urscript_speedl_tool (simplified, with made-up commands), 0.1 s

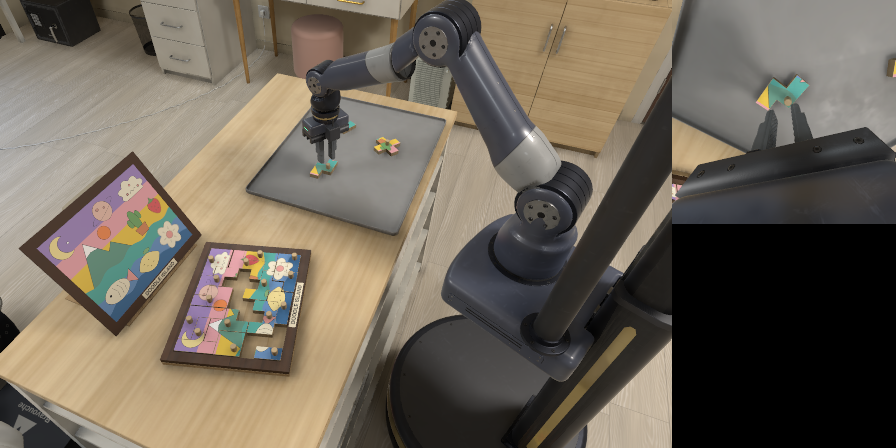R -28 780 993, 0 100 0, 85 0 53, 23. Base. Camera 1645, 0 72 69, 100 0 0

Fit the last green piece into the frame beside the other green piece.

speedl(in_tool([0.017, 0.013, 0.022, 0.00, 0.00, 0.00]), a=5)
rq_move(203)
set_base([0.000, 0.000, 0.00])
